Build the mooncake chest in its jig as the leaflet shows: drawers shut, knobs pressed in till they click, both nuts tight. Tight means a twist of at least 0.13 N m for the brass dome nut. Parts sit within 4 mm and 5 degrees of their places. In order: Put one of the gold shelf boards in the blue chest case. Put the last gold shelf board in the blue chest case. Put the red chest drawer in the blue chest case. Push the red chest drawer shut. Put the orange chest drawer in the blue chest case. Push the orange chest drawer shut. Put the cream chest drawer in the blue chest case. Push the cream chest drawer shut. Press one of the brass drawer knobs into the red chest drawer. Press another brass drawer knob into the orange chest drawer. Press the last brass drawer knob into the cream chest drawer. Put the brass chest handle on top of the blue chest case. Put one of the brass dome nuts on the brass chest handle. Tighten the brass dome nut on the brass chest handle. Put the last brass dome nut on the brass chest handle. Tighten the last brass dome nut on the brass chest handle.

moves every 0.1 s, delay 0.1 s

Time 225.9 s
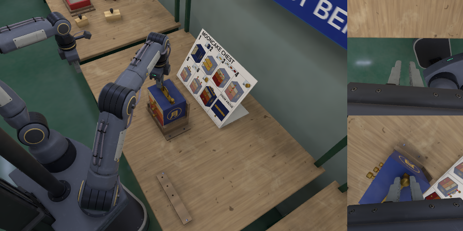C555 R487707436500600500550500587019e459643363 L397695448500600500543500410016e337630396

R500499499500558500500
R500499499500558500500e487501506
R500499499500558500500
R500499499500558500500
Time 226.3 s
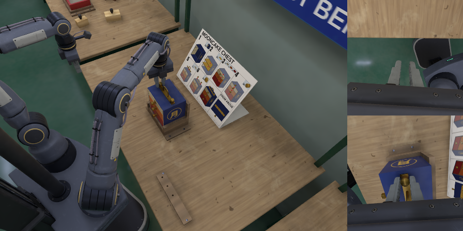C555 R487707436500600500598500522019e454643365 L397695448500600500543500410016e337630396

R500499499501556500500
R500499499501557500500
R501499499500557500500e487504507
R501499499500557500500
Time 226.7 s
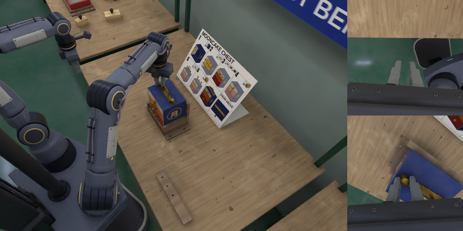C555 R487707436500600500583500444019e450644367 L397695448500600500543500410016e337630396

R501499499500557500500
R501499499501558500500
R501499499501558500500
R501499498500558500500e488506508
